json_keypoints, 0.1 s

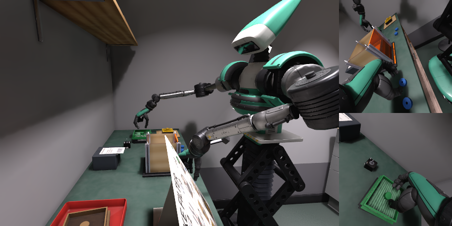R 574 -437 98, -3 -1 -100, 100 2 -3, 36, tips 15 22 124, 24 72 125, 6 72 125, -10 40 66, -22 39 59. L 333 130 55, 0 0 -100, -26 96 0, 37, tips 15 -21 124, 24 -73 125, 6 -73 125, -10 -40 66, -21 -39 60. Base. Camera 479 788 450, -8 -98 -21, -100 8 0
{"right": {"points": [576.9, -435.8, 217.6, 546.0, -437.6, 98.4, 601.5, -436.5, 96.9], "thumb": [14.8, 21.8, 123.9], "index": [24.1, 72.3, 125.0], "middle": [6.4, 72.4, 125.4], "ring": [-10.1, 40.2, 66.0], "little": [-21.7, 39.4, 59.4]}, "left": {"points": [333.0, 130.0, 175.0, 325.1, 158.0, 55.1, 340.2, 102.6, 54.9], "thumb": [15.2, -20.6, 124.0], "index": [23.6, -73.0, 125.1], "middle": [6.1, -73.1, 125.0], "ring": [-10.0, -39.9, 66.1], "little": [-21.1, -39.3, 59.6]}, "base": [0.0, 0.0, 0.000]}

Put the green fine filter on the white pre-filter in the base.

{"right": {"points": [577.2, -435.9, 205.3, 547.2, -437.4, 85.8, 602.9, -436.8, 84.8], "thumb": [15.0, 22.2, 124.0], "little": [-21.0, 39.4, 58.9]}, "left": {"points": [332.9, 130.0, 175.1, 324.9, 158.2, 55.2, 340.1, 102.5, 55.0], "thumb": [15.3, -20.4, 124.0], "index": [23.6, -73.1, 125.0], "little": [-20.7, -39.3, 59.6]}, "base": [0.1, -0.2, 0.000]}
